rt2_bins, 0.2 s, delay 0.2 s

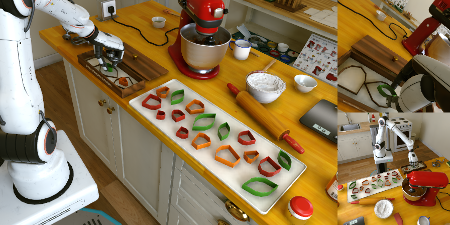R 479 392 960, -1 3 -100, 100 6 -1, 6, tips 19 49 177, 22 90 178, 9 63 91, -14 60 82, -31 58 74. Base. Camera 39 -600 1649, 47 58 -67, 81 -58 6

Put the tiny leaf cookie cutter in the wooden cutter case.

0 128 128 126 128 128 128 255 128 128 128 128 128 128 128 128 128 128 128 128 128 128 128 128 128 128
